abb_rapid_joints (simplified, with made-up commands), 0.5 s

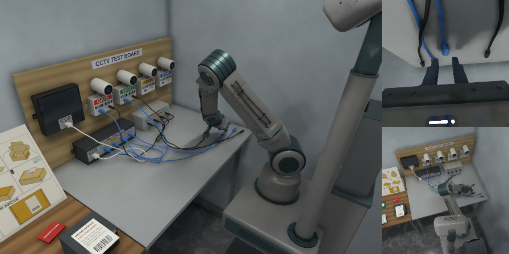R joints -28 40 -50 129 -52 17 126, 436 -249 40, 2 -70 -71, 100 4 0, 25. Torso joints 422. Base. Camera -84 785 717, 49 -71 -51, -81 -59 3
MoveAbsJ [-27.8,39.8,-50.0,129.2,-52.4,17.2,126.0], v10, fine, tool0;
g_MoveTo 25.1;
Set_torso [422.0];
Set_base [0.0,0.0,0.0];

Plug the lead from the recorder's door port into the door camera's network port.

MoveAbsJ [-33.8,52.7,-55.3,129.4,-53.6,10.6,135.5], v150, fine, tool0;
Set_base [0.1,0.0,0.0];
